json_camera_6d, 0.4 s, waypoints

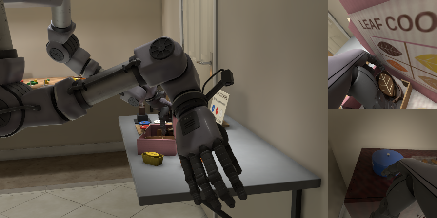R 118 119 641, 51 85 7, -20 20 -96, 96, tips 15 -12 123, 26 105 124, 5 106 125, -16 106 122, -40 102 103. L 30 77 1546, 16 98 10, -63 18 -76, 51, tips 15 -1 124, 25 -91 126, 5 -44 68, -11 -41 61, -27 -38 55. Base. Camera 1247, -3 -98 -21
{"right": {"position": [0.118, 0.119, 0.641], "rotation": [0.834, -0.479, -0.275, -0.201, 0.200, -0.959], "gripper": 0.096, "thumb": [0.015, -0.012, 0.123], "index": [0.026, 0.105, 0.124], "middle": [0.005, 0.106, 0.125], "ring": [-0.016, 0.106, 0.122], "little": [-0.040, 0.102, 0.103]}, "left": {"position": [0.030, 0.077, 1.546], "rotation": [0.764, -0.057, -0.643, -0.626, 0.182, -0.759], "gripper": 0.051, "thumb": [0.015, -0.001, 0.124], "index": [0.025, -0.091, 0.126], "middle": [0.005, -0.044, 0.068], "ring": [-0.011, -0.041, 0.061], "little": [-0.027, -0.038, 0.055]}, "base": [0.000, 0.000, 0.000]}

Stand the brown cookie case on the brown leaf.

{"right": {"position": [0.118, 0.119, 0.641], "rotation": [0.834, -0.479, -0.275, -0.201, 0.200, -0.959], "gripper": 0.096, "thumb": [0.015, -0.012, 0.123], "index": [0.026, 0.105, 0.124], "middle": [0.005, 0.106, 0.125], "ring": [-0.016, 0.106, 0.122], "little": [-0.040, 0.102, 0.103]}, "left": {"position": [0.034, 0.091, 1.549], "rotation": [0.770, -0.058, -0.636, -0.618, 0.185, -0.764], "gripper": 0.037, "thumb": [0.016, -0.006, 0.125], "index": [0.024, -0.086, 0.126], "middle": [0.005, -0.044, 0.068], "ring": [-0.011, -0.041, 0.061], "little": [-0.027, -0.038, 0.055]}, "base": [0.000, 0.000, -0.001]}
